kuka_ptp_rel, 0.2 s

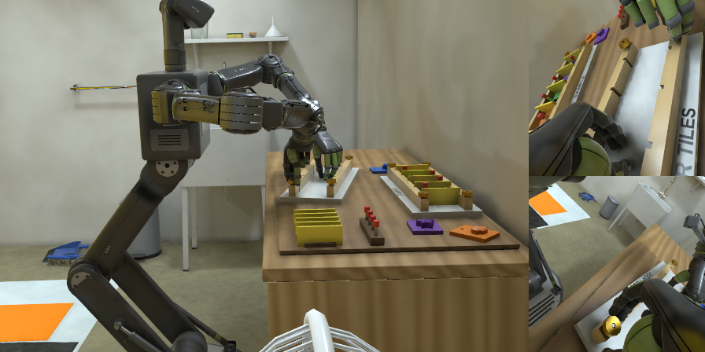R joints 91 56 -98 117 116 -57 -51, 355 -124 78, -1 1 -100, -21 98 1, 40, tips 11 15 124, 23 70 125, 6 71 125, -10 40 65, -22 40 58. L joints 106 38 -124 110 85 -28 15, 459 72 45, 1 0 -100, -52 86 0, 18, tips 15 -29 125, 23 -62 125, 6 -62 125, -10 -40 66, -21 -39 59. Torso joints 406. Base. Camera 311 -1805 445, -2 98 -21, 100 2 -3

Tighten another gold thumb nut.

R: PTP_REL {A1 0.25, A2 -0.27, A3 -0.07, A4 -0.03, A5 -0.43, A6 -0.22, A7 0.15}
R: GRIP(32.7)
R: SET_thumb({thumb_x 5.0, thumb_y 7.8, thumb_z -0.4})
L: PTP_REL {A1 -0.02, A2 -0.05, A3 0.00, A4 -0.08, A5 0.10, A6 0.01, A7 -0.08}
L: GRIP(14.9)
L: SET_thumb({thumb_x 1.1, thumb_y -0.4, thumb_z -0.1})
